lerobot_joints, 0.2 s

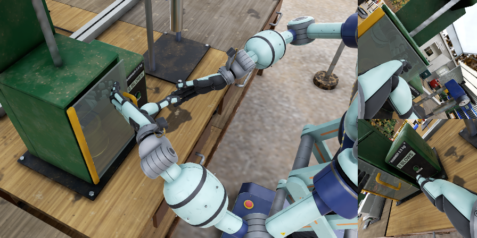R joints 55 35 -74 111 -144 32 -50, 522 80 143, -6 97 -22, 92 -3 -40, 30, tips 55 104 74, 27 143 97, 5 153 102, -18 145 98. L joints 25 23 9 106 80 -61 52, 596 212 292, 14 -99 -2, -99 -14 3, 96, tips 15 36 106, 21 -130 106, 4 -130 109, -13 -131 104. Torso joints 382. Camera 262 709 847, 29 -59 -75, -89 -45 1
{"right_j1.pos": 55.2, "right_j2.pos": 34.6, "right_j3.pos": -74.1, "right_j4.pos": 111.0, "right_j5.pos": -144.0, "right_j6.pos": 32.3, "right_j7.pos": -50.5, "right_grip.pos": 31, "right_thumb_x.pos": 55.1, "right_thumb_y.pos": 103.8, "right_thumb_z.pos": 74.1, "right_index_x.pos": 26.9, "right_index_y.pos": 143.4, "right_index_z.pos": 97.1, "right_middle_x.pos": 4.5, "right_middle_y.pos": 153.3, "right_middle_z.pos": 101.8, "right_ring_x.pos": -17.5, "right_ring_y.pos": 144.5, "right_ring_z.pos": 97.7, "left_j1.pos": 24.8, "left_j2.pos": 22.9, "left_j3.pos": 8.9, "left_j4.pos": 105.8, "left_j5.pos": 79.6, "left_j6.pos": -61.4, "left_j7.pos": 52.4, "left_grip.pos": 100, "left_thumb_x.pos": 15.1, "left_thumb_y.pos": 36.4, "left_thumb_z.pos": 106.0, "left_index_x.pos": 20.5, "left_index_y.pos": -129.6, "left_index_z.pos": 106.5, "left_middle_x.pos": 4.2, "left_middle_y.pos": -130.2, "left_middle_z.pos": 108.6, "left_ring_x.pos": -12.7, "left_ring_y.pos": -131.2, "left_ring_z.pos": 104.3, "t1.pos": 381.5}

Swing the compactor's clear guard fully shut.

{"right_j1.pos": 55.3, "right_j2.pos": 34.6, "right_j3.pos": -74.2, "right_j4.pos": 110.8, "right_j5.pos": -143.7, "right_j6.pos": 32.1, "right_j7.pos": -50.6, "right_grip.pos": 31, "right_thumb_x.pos": 55.2, "right_thumb_y.pos": 103.7, "right_thumb_z.pos": 74.2, "right_index_x.pos": 27.0, "right_index_y.pos": 143.3, "right_index_z.pos": 97.1, "right_middle_x.pos": 4.4, "right_middle_y.pos": 153.2, "right_middle_z.pos": 101.9, "right_ring_x.pos": -17.4, "right_ring_y.pos": 144.6, "right_ring_z.pos": 97.6, "left_j1.pos": 26.4, "left_j2.pos": 22.4, "left_j3.pos": 8.2, "left_j4.pos": 103.2, "left_j5.pos": 80.3, "left_j6.pos": -61.1, "left_j7.pos": 50.4, "left_grip.pos": 100, "left_thumb_x.pos": 15.1, "left_thumb_y.pos": 36.8, "left_thumb_z.pos": 106.6, "left_index_x.pos": 20.4, "left_index_y.pos": -129.7, "left_index_z.pos": 106.4, "left_middle_x.pos": 4.1, "left_middle_y.pos": -130.6, "left_middle_z.pos": 108.4, "left_ring_x.pos": -12.6, "left_ring_y.pos": -130.5, "left_ring_z.pos": 103.9, "t1.pos": 381.5}
